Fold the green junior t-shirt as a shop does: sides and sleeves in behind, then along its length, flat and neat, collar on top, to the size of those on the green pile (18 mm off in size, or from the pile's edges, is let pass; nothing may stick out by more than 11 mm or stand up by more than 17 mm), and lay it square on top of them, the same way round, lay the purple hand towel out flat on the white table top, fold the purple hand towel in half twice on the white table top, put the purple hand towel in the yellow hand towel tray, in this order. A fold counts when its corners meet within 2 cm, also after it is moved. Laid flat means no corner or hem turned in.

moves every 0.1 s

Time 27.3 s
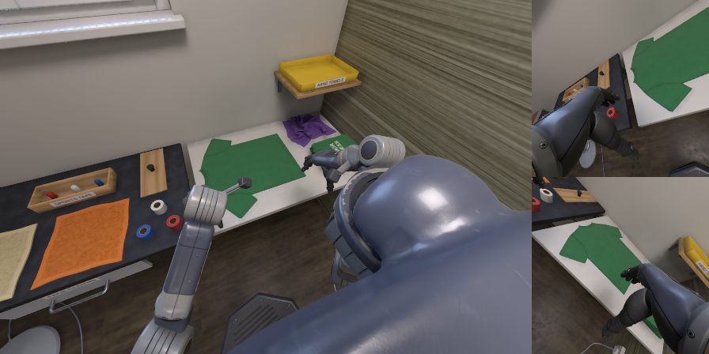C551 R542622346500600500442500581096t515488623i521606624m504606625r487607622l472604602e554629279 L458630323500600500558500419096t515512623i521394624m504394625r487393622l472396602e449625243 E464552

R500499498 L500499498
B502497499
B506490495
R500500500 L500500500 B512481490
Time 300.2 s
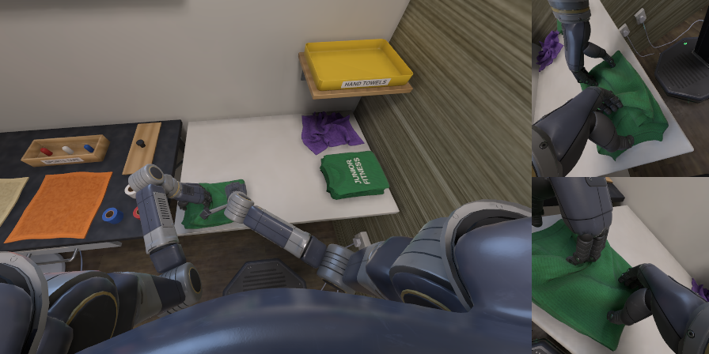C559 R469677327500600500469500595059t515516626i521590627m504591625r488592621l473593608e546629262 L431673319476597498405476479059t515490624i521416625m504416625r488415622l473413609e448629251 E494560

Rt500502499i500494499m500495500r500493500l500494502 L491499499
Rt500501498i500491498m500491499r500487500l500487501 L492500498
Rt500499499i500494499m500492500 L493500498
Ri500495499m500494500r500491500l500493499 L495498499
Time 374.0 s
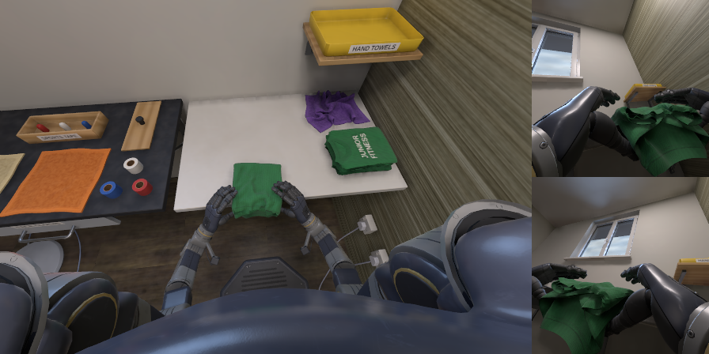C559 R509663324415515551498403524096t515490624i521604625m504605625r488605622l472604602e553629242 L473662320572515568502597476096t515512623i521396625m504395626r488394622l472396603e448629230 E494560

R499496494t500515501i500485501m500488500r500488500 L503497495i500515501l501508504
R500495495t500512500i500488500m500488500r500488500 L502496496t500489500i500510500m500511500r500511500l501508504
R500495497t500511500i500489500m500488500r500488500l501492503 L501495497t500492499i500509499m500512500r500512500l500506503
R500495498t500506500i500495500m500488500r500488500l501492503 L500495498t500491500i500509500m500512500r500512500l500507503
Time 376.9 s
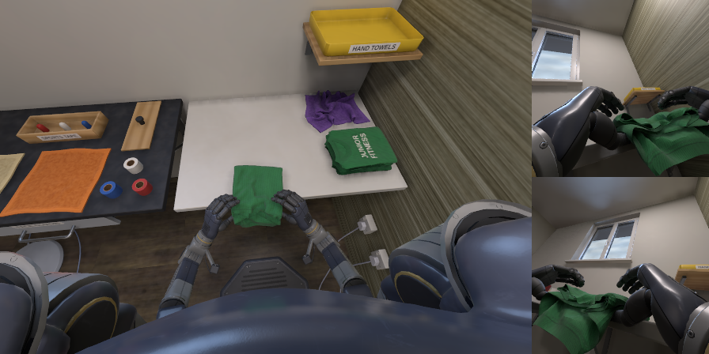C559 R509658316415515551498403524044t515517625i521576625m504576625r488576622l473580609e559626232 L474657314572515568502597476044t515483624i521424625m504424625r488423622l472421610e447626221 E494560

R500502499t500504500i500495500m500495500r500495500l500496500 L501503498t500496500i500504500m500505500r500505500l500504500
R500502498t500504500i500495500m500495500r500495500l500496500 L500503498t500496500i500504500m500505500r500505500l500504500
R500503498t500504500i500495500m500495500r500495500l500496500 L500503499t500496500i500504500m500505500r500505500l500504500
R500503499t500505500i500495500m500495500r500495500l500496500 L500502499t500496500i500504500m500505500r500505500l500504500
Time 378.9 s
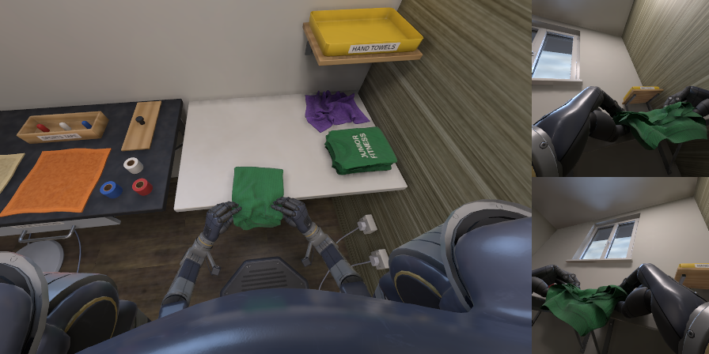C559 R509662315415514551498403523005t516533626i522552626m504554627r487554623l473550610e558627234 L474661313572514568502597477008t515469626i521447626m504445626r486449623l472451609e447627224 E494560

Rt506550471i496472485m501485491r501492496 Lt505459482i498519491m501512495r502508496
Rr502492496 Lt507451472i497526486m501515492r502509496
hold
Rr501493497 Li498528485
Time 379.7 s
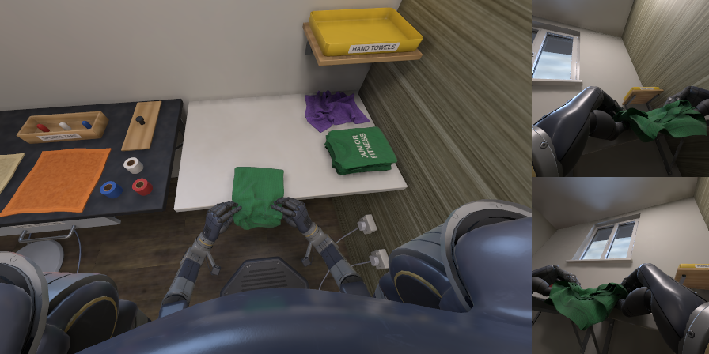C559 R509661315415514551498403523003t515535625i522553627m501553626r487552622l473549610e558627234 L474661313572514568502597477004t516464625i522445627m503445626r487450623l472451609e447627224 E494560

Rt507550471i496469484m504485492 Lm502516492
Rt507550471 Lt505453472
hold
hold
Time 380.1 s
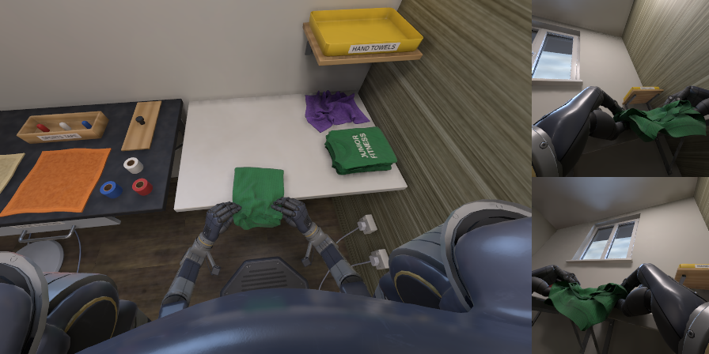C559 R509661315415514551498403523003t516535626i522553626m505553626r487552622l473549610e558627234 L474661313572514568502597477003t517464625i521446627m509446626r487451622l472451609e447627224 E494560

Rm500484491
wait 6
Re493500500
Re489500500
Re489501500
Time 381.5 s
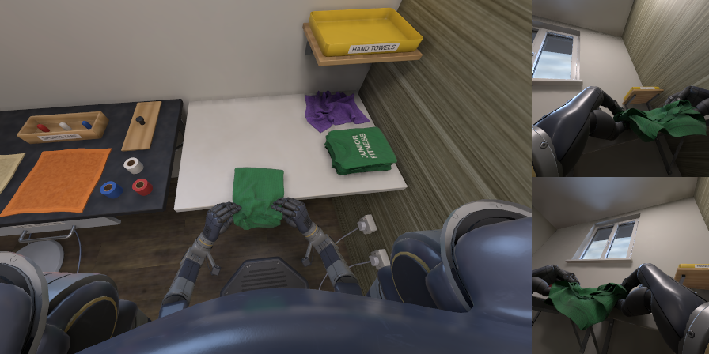C559 R509662315415514551498403523003t516535626i522553626m506553626r487552622l473549610e551627234 L474661313572514568502597477003t517464625i521446627m509446626r487451622l472451609e447627224 E494560

R500496502497500500500 L500496500497500500500
R500492502495500500500 L500492500496500499500
R501490502495500499500 L500489501495500499500
R501488502495500499500 L500487501494500499500
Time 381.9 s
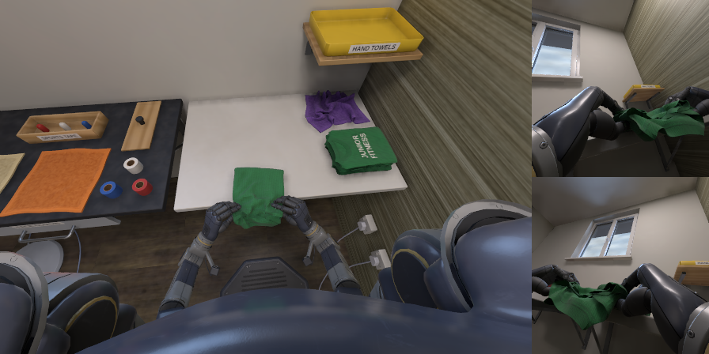C559 R509659316416518550497404529003t516535626i522553626m506553626r487550621l473549610e551626230 L474658313572518567503596471003t517464625i521446627m509446626r488455620l472451609e447626219 E494560

R501487502494500500500r501495498 L500485501494500499500
R501486503493500500500 L499484502494500499500
R501485503493500499500 L499484503493500500500
R501484504493500499500 L500484503492500500500
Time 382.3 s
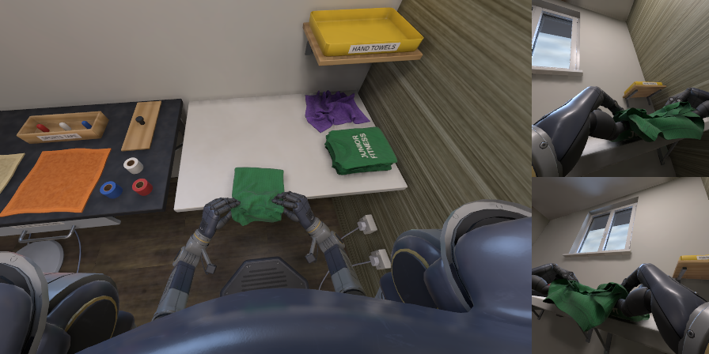C559 R509653317416524548496408538003t516535626i522553626m506553626r488548621l473549610e551623224 L474652314572524565504592462003t516464625i521446627m509446626r489456620l472451609e447623212 E494560

R500485505492501500500 L500483504492500499500
R500485506491501500500 L499483505491500498500e495493487
R501484507490500499500 L499483506490500499500e493494488
R500484508489500499500 L499483507489500499500e494494489
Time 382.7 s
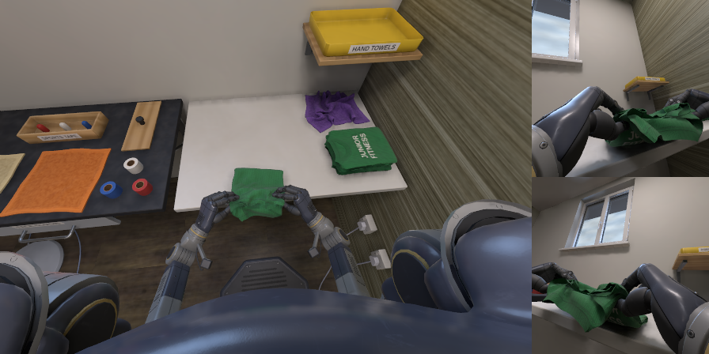C559 R510646320416531545495414551003t516535626i522553626m506553626r488548621l473549610e552621219 L474645316573532560505586449003t516464625i521446627m509446626r489456620l472451609e445620206 E494560

R500484508489500499500 L499482508489500499500e493495492
R500484508489500499500 L499482508489500499500
R500485508488500499500 L499483508489499499500
R500486508488500498500 L499484508488499499500
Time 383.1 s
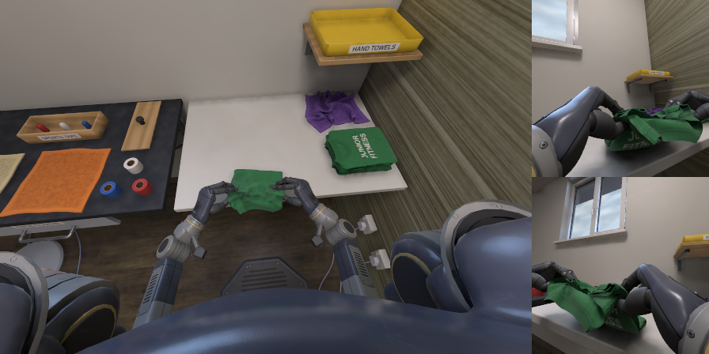C559 R509640323416540538493425565003t515534626i522552626m506552626r488548621l473549610e554620216 L474638320574540554506576435003t516465625i521446626m509446626r489457620l472451609e441618203 E494560

R500486508489500498500 L499484508488500498500
R500486508489501499500 L499484507488500498500
R500486508488501499500 L499485507488500499500
R499487507488500499500 L499486507488500499500e474498506
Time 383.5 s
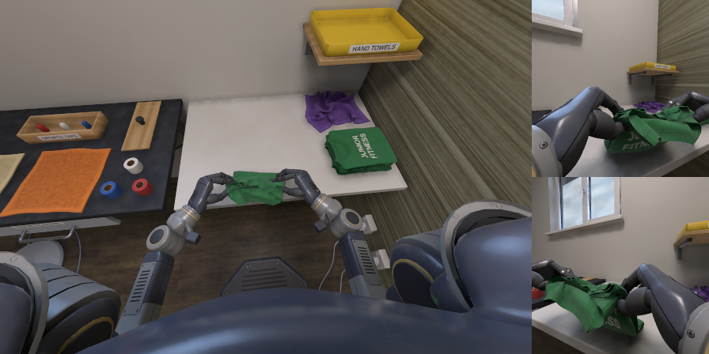C559 R509634327418548530492438578003t515534626i522552626m506552626r488548621l473549610e558620217 L473631323575548546508562422003t515465625i521446626m509446626r489457620l472451609e434618204 E494560

R499488508488500499500 L500486508488500499500t507452472i497529486m496516492
R500489508488500499500 L500487508489500498500
R500490507489500499500 L500488507489499498500i497529485
R500491507489500499500m500485492 L500489507489499498500t507450471i497529485m501517491
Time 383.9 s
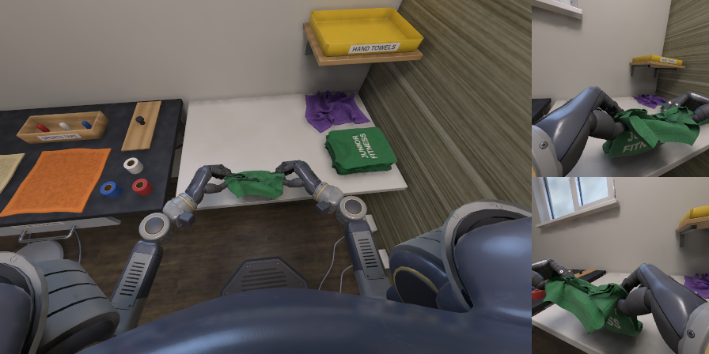C559 R509630330419554521491452587003t515534626i522552626m506552626r488548621l473549610e561621221 L473626326575554537509548412003t514465625i521447626m503447626r489458619l472451609e424618209 E494560

R500493507489500499500 L500491507489500499500
R500494507490500499500 L499493507489500499500
R500494507490500499500 L499494507490499499500
R500494506490500499500m504486493 L500495506491500499500
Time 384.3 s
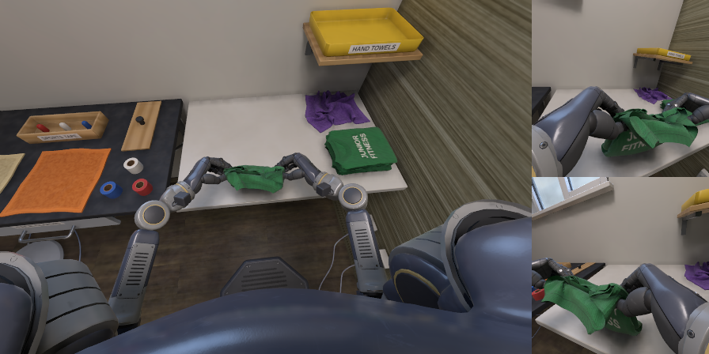C559 R509627333419558512490467594002t514534626i522552626m501551625r488547620l473549610e559625228 L473623329576558528510533406003t514465625i521447626m505447627r489457619l472451609e427622216 E494560

R500495506491500499500 L500495506491500499500
R499496505492500499500t508551470 L499495505491500499500
R500497505492500499500 L499496505492500499500
R500497504493500499500m502485492 L499497504493500499500
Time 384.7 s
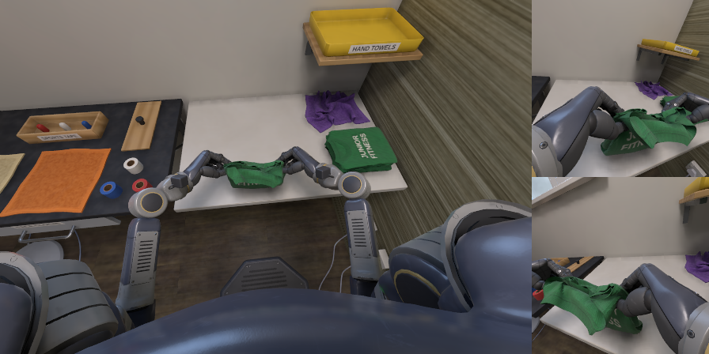C559 R509626336420560504490480597002t514534626i522552626m503552626r488547620l473549610e556627235 L473621332577560521510520403003t514465625i521447626m505447627r489457619l472451609e434626224 E494560

R500497504494500499500 L500497504494500500500
R500498503495500499500 L500497503495500500500
R500499502495500499500 L500498502495500499500
R500499501 L500499501496500499500
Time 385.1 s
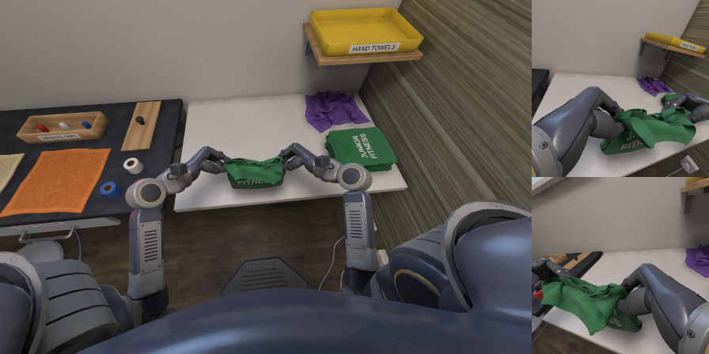C559 R508625337421561499490488599002t514534626i522552626m505552626r488547620l473549610e554628240 L473621334578561515511511401003t514465625i521447626m505447627r489457619l472451609e440628230 E494560

R500499500499500500500 L500499500
hold
R500499499
hold
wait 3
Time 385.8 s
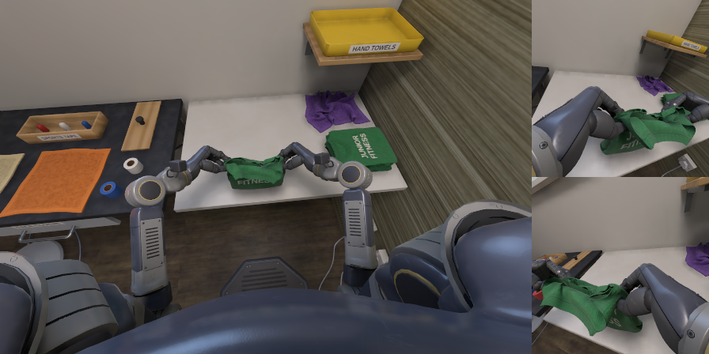C559 R508625338421561498490489599002t514534626i522552626m505552626r488547620l473549610e554629241 L473621334578561515511510401003t514465625i521447626m505447627r489457619l472451609e442629231 E494560

hold
R500500501498500500500 L500499502498500500500
R500500504496500499500 L499500505496500500500
R500500507495500499500 L499500507495500500500
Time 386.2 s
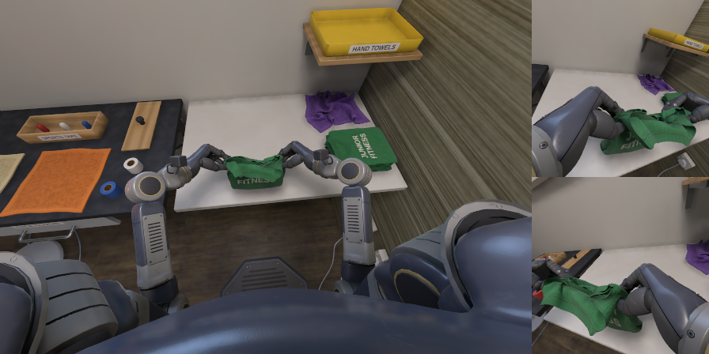C559 R508625339421562496490493599002t514534626i522552626m505552626r488547620l473549610e553629244 L472621336578561512511506401003t514465625i521447626m505447627r489457619l472451609e445629235 E494560

R500500508494500499500 L499501508494500500500
R499501509493500499500 L498502509493500499500e529499529
R499502510492500499500 L498502510492500499500
R499503511492500499500 L500503511492501499500
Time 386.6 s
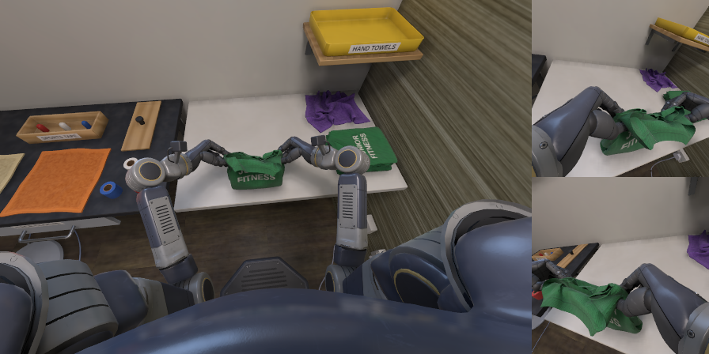C559 R508626343422561489490505599002t514534626i522552626m505552626r488547620l473549610e549630252 L472622340579561505511495401003t513465625i521447626m505447627r489457619l472451609e457629246 E494560

R499503511492500499500 L498503513492500500500
R499503512491500499500 L498504514491500500500
R499504513490500499500 L498505514490500499500
R498506513490500499500 L498506514490500499500
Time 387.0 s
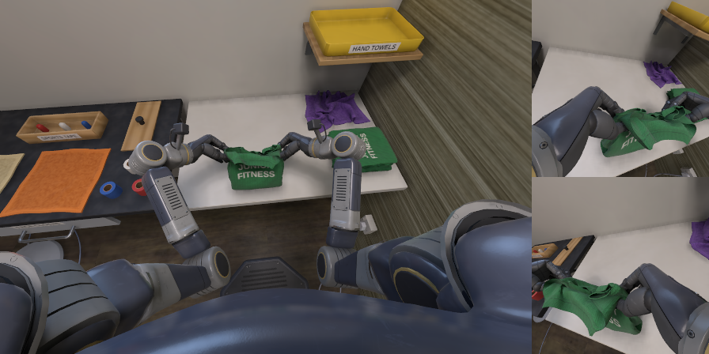C560 R507628349423560480490519598002t514534626i522552626m505552626r488547620l473549610e545629263 L471624346580560497510481402003t513465625i521447626m505447627r489457619l472451609e465625260 E494560

R498507514490500498500 L498507515490500499500
R499508515489500498500 L498509516489500499500
R499509515489500499500 L498511517489500499500
R499512515490500499500 L498513518489500499500
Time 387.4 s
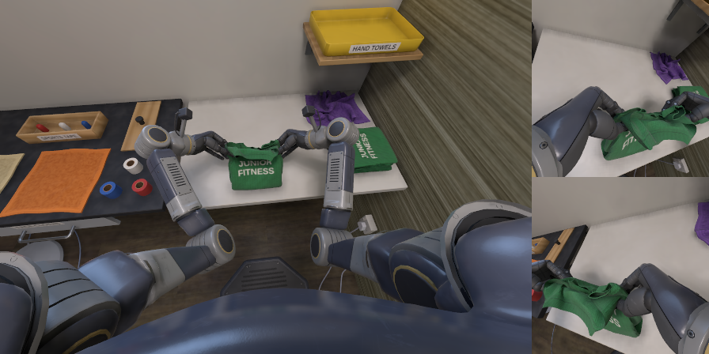C560 R507632355424557470490535593002t513534626i522552626m505552626r488547620l473549610e542626273 L470629353581557486509465407003t513465625i521448626m505447627r489457619l472451609e467620272 E494560

R499514515490500498500 L498515517489500499500
R499514515490500498500 L498517517490500500500
R498514515490500499500 L498517516491500500500
R498514514491500499500 L498517516491500499500
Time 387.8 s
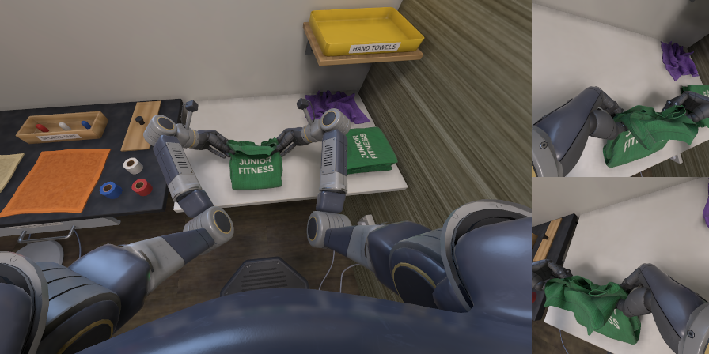C560 R506638362425553461491549586002t513534626i522551626m505552626r488547620l473549610e540622283 L470636361582553477508450414003t513465625i521448626m505447627r489457619l472451609e466615282 E494560

R499514513492500499500 L498516515492499499500
R499513512493500499500 L498515514493499500500
R499512511493500499500 L498514513493500500500
R499512511494500499500 L498513512494500500500
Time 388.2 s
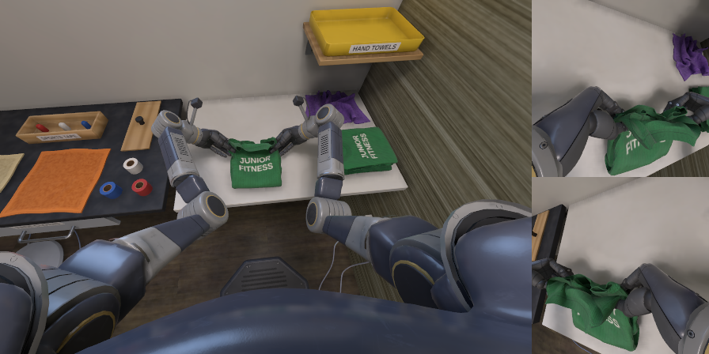C560 R506644367425549455491559580002t513534626i522551626m505552626r488547620l473549610e540618291 L469643367582549471508441420003t513465625i521448626m505447627r489457619l472451609e462610289 E494560

R499511510495500499500 L498513511494500500500
R499510508495500499500 L499512510495500499500
R499510507495501499500 L499511509496499499500
R499509507496501499500 L499510508496499500500
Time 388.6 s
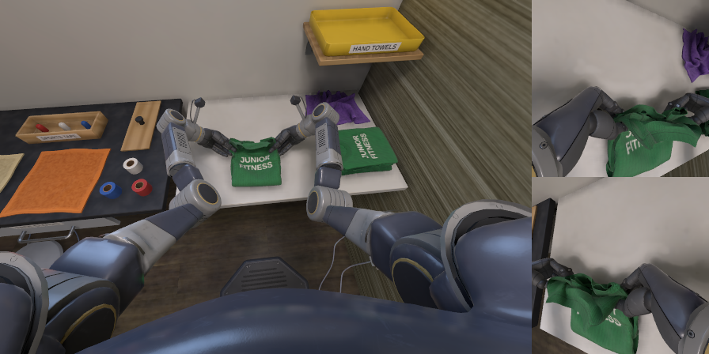C560 R505649371426546452492565575002t513534625i522551626m505552626r488547620l473549610e540614297 L468649372583546468508435425003t513465625i521448626m505447627r489457619l472451609e458606295 E494560

R500507506497500499500 L499509507497500500500
R500506504498500499500 L499507505498500500500
R500505503498500500500 L499506504498500500500
R500502501
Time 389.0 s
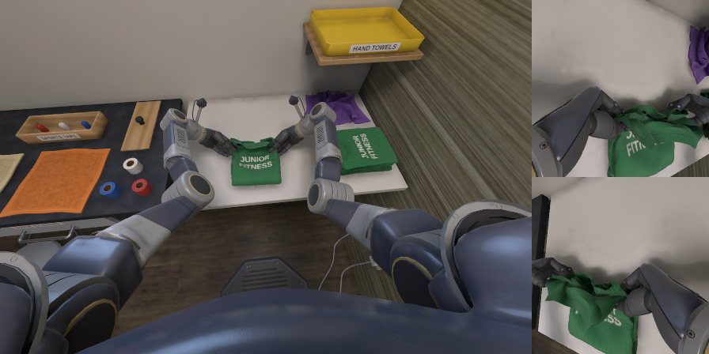C560 R505652373426545450492568573002t513534625i522551626m505552626r488547620l473549610e541611301 L468652374583545466507432427003t512465625i521448626m505447627r489457619l472451609e454603299 E494560

L500500499
hold
hold
hold
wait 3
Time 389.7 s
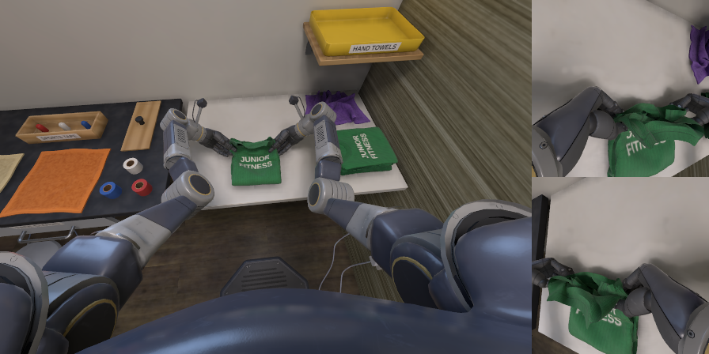C560 R505652373426545450492568573002t513534625i522551626m505552626r488547620l473549610e541611301 L468652374583545466507432427003t512465625i521448626m505447627r489457619l472451609e454603299 E494560

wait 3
Rt509550472i496472485m500485492 Lt509451472i497528486m500516492
Rt506536483i498484492m499494495r500505501l499505500 Lt507464483i498516492m500508495r499493502l499494501
Rt503510496i499503499m499508499r499515502l497515501 Lt504491495i500497498m498494498r498482503l499485501
Rt503492499i500516500m500512499r500520502l499520501 Lt502508499i500484500m498486499r499479502l501483501
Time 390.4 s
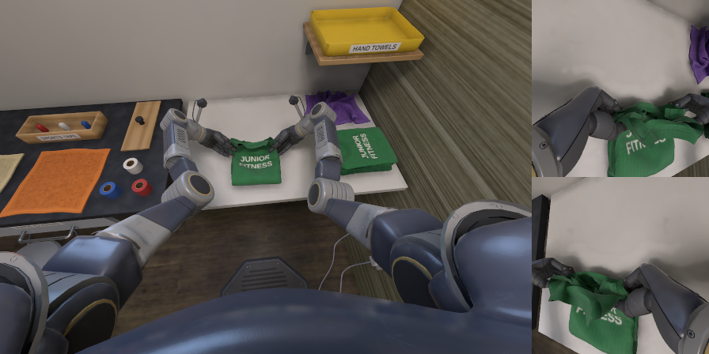C560 R505652373426545450492568573005t512536625i520556626m504558626r487556622l471559610e541611301 L468652374583545466507432427006t513464624i522444626m504441626r487447621l471442610e454603299 E494560

Rt504488499i502518500m501515499r500515500l500513500 Lt502512499i499481500m499487498l501487500
Rt502486499i501515498m501513499r500510500 Lt502514500i499486499m500489499r501486499l501492500
Rt500493500i500506499m500506500l501504499 Lt501507500i499495499m500496500r500492500l500494499
Rt499499501i500499500m500501501r500502500l501504499 Lt500502500i500501499r500496500
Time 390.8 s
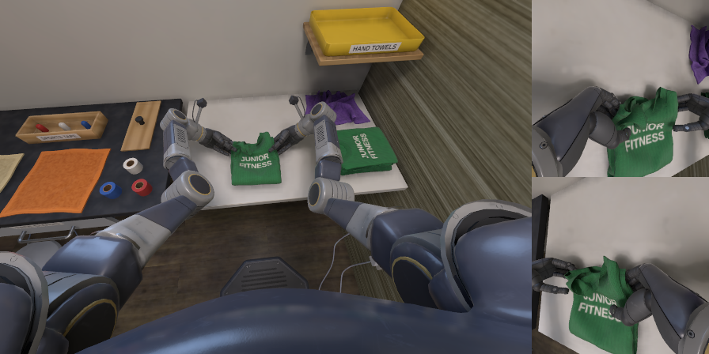C560 R505652373426545450492568573033t515523624i521572625m504571625r488569622l472569610e541611301 L468652374583545466507432427033t516477624i521429625m504429625r488430621l472430609e454602299 E494560

R500499500501500500500 L500499500t500499500i500503500m500502500
R499499503503500500500m500499500 L500499502503500501500
R499499506505500500500t500501500 L499499505505500501500
R499499507507500501500 L500499506507500501500
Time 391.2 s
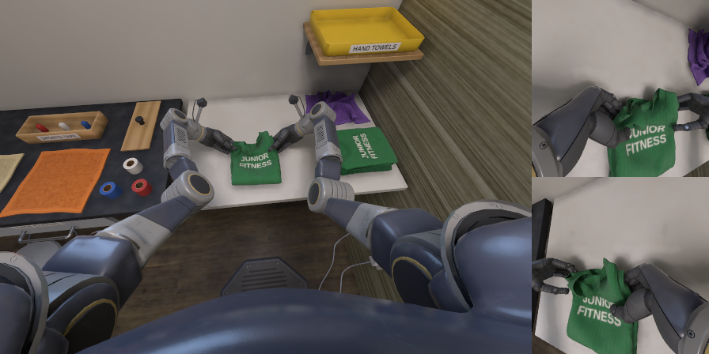C560 R505652376426547452492564576029t515525625i521569626m504569625r488569622l473571609e541611301 L468652376582547468508436424029t515476624i521431625m504431625r488430621l472428609e454602299 E494560

R498499508507500501500 L500498507507500500500
R498499508508500501500 L500499507508500500500
R498499508508500501500 L500499507508499501500
R498499508509500501500 L501499507509499501500
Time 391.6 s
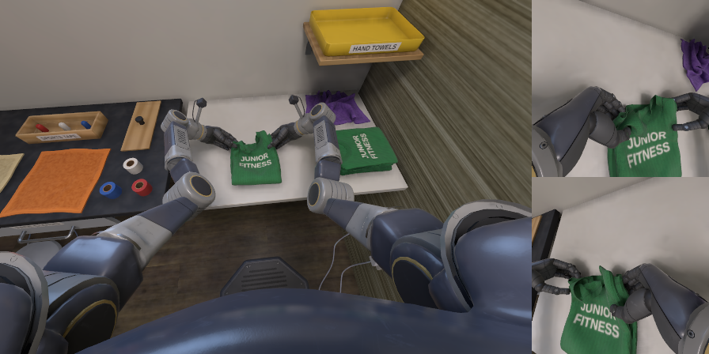C560 R504652380425551458491555583029t515525625i521569626m504569625r488569622l473571609e541611301 L468652380582552475509445417029t515476624i521431625m504431625r488430621l472428609e455603298 E494560

R498499508509500501500 L501499507510500501500
R497499508510501501500 L501499507510500501500
R497499508510501501500 L501499508510500501500
R497500508510500501500 L501500508510500501500
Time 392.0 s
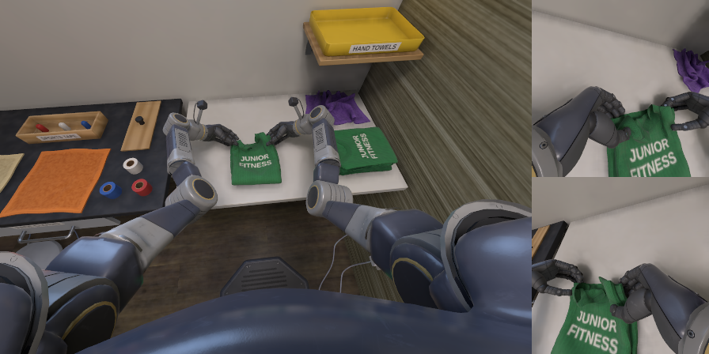C560 R503652385424556467491541591029t515525625i521569626m504569625r488569622l473571609e540612300 L468652385581556483509459409029t515476624i521431625m504431625r488430621l472428609e456605297 E494560

R497500508511500501500 L502500507510500501500t500497500i500502500m500501500r500506500l500506500
R497500508511500501500 L502500507511500501500t500491498i500504499m500502499
R497500508511500501500 L502500508511500501500t501486497i500507498m500504499e504499499
R496500509511500501500 L501500508511499501500t499503501i500498501m500499501r500496500l501496500
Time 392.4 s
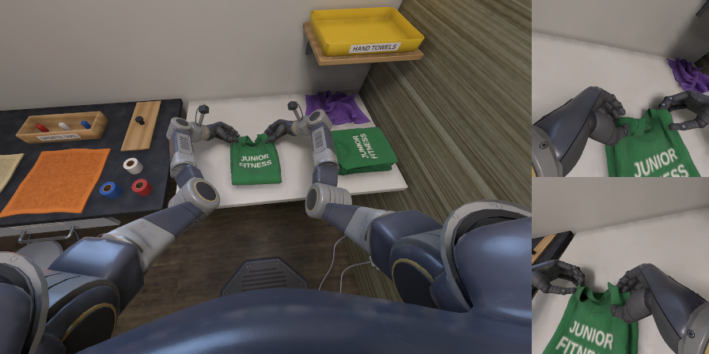C560 R501653389423560476490526596029t515525625i521569626m504569625r488569622l473571609e540613298 L469653389580559492510474404015t516466622i521437624m504434624r488436621l472434609e457605296 E494560

R496500509511501501500 L501500508511500501500i500496501m500498501
R497500509511501501500 L501500508511500501500t499509502
R497500508511500502500 L501500509511500501500l500498500
R498499509511500502500 L501500509511500501500
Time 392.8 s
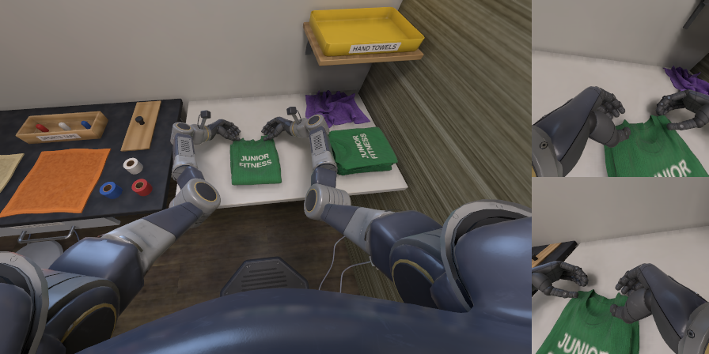C560 R500653394422561486490509599029t515525625i521569626m504569625r488569622l473571609e539613298 L469653394579561502510491401028t515475624i521432625m504431625r488431621l473429609e458606295 E494560

R499499511511500501500 L499499510511499501500
R499499513511500501500 L499499511511499501500
R498499514511500501500 L498499513511500501500
R498499514510501501500 L498499513510500501500
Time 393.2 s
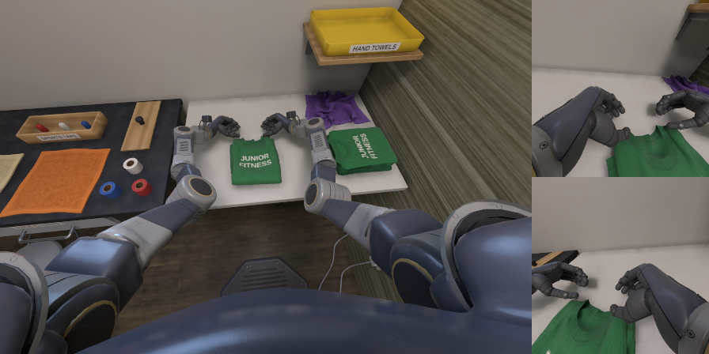C560 R499653401421561496489492599029t515525625i521569626m504569625r488569622l473571609e539611300 L469653400578561513510508401028t515475624i521431625m504431625r488431621l473428609e456604297 E494560

R499498512509501501500 L499498511509500501500
R500496509506500501500 L499496508506500501500
R501493507504500500500 L497493505503499501500
R504489505 L496488503502500500500
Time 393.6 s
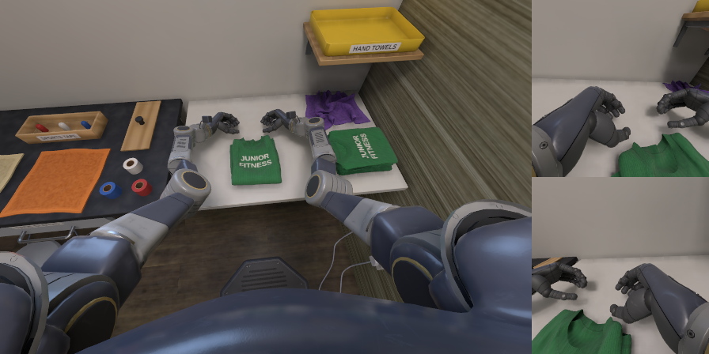C560 R499652405421561502490484598029t515525625i521569626m504569625r488569622l473571609e539608304 L468652404577561518510515402028t515475624i521431625m504431625r488431621l473428609e453602300 E494560

R505486504501500500500 L495485502502500500500
R505484503501500500500 L493484502
R505485501501500500500 L495486500501500500500
R503491499 L497490499
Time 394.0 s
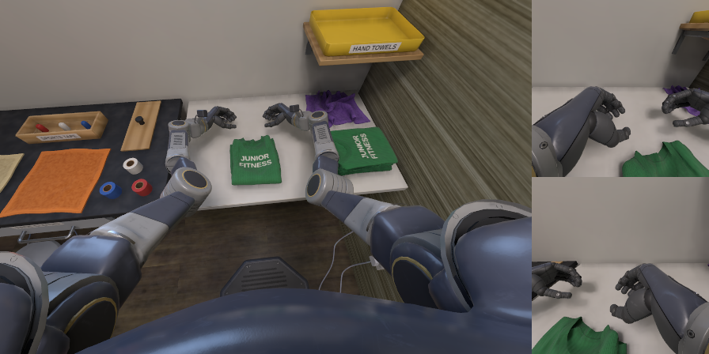C560 R501646407421561503490483598029t515525625i521569626m504569625r488569622l473571609e540608304 L465645405577561519510518402028t515475624i521431625m504431625r488431621l473428609e453601300 E494560

hold
R500499499
hold
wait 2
R500498498 L501498498
